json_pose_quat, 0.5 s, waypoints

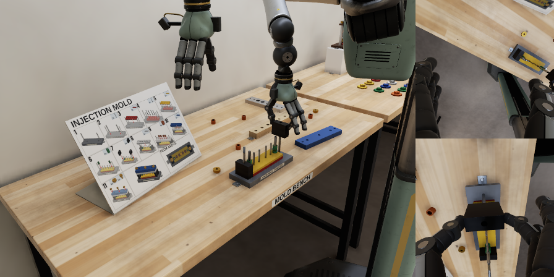R 307 -15 144, -1 4 -100, -92 39 3, 50, tips 0 -35 145, 23 78 145, 0 32 147, -23 79 145. L 438 350 413, 0 0 -100, 0 -100 0, 126, tips 0 76 145, 23 -74 147, 0 -74 147, -23 -74 147. Base. Camera 92 1113 655, 36 -82 -45, -92 -38 -4
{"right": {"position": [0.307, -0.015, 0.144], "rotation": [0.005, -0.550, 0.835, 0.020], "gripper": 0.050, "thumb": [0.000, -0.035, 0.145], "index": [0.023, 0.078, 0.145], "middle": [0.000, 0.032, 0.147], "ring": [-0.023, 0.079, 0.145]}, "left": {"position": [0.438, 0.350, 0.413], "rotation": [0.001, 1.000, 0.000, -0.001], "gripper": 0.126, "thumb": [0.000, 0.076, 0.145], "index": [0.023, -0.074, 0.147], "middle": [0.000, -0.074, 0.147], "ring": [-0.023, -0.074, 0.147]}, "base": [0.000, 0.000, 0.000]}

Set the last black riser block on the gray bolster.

{"right": {"position": [0.306, -0.015, 0.094], "rotation": [0.006, -0.550, 0.835, 0.020], "gripper": 0.036, "thumb": [0.000, -0.019, 0.141], "middle": [0.000, 0.007, 0.140]}}
